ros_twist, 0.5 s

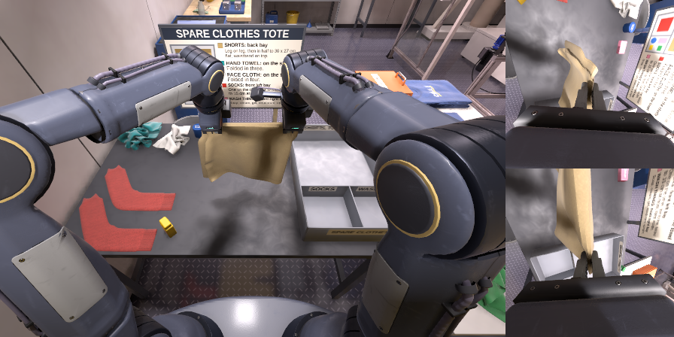R 551 -95 391, 42 0 -91, 91 1 42, 8. L 550 98 391, 42 0 -91, 91 1 42, 8. Base. Head 0 49. Camera 51 0 785, 66 0 -75, 0 -100 0

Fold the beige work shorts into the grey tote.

right_twist: {linear: {x: 0.000, y: 0.000, z: 0.000}, angular: {x: 0.00, y: 0.00, z: 0.00}}
right_gripper: {position: 0.005}
left_twist: {linear: {x: 0.000, y: 0.000, z: 0.000}, angular: {x: 0.00, y: 0.00, z: 0.00}}
left_gripper: {position: 0.006}
cmd_vel: {linear: {x: 0.000, y: 0.000}, angular: {z: 0.000}}
head: {pan: 0.00, tilt: 0.00}
